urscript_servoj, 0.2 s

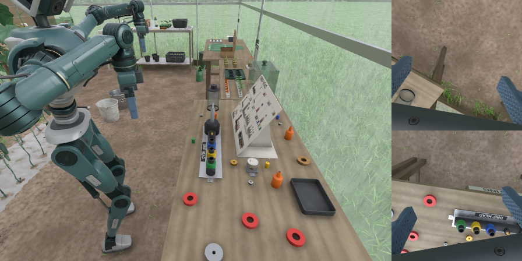R joints 135 88 -112 129 -74 106 -137, 297 -358 350, 0 0 -100, 0 100 0, 110. L joints 135 66 -117 109 -69 98 -140, 395 328 388, 0 0 -100, 0 100 0, 110. Torso joints 498. Base. Camera 320 -977 648, 24 79 -56, 95 -30 -1
servoj([2.3533, 1.5384, -1.9591, 2.2549, -1.2963, 1.8571, -2.3902]) # right
rq_move(0) # right
servoj([2.3498, 1.1529, -2.0484, 1.9019, -1.2109, 1.7080, -2.4404]) # left
rq_move(0) # left
set_torso([0.498])
set_base([0.000, 0.000, 0.0000])

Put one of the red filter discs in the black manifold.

servoj([2.3516, 1.5342, -1.9602, 2.2524, -1.2961, 1.8551, -2.3895]) # right
servoj([2.3476, 1.1513, -2.0493, 1.8979, -1.2110, 1.7070, -2.4433]) # left
set_base([0.018, 0.017, -0.0523])
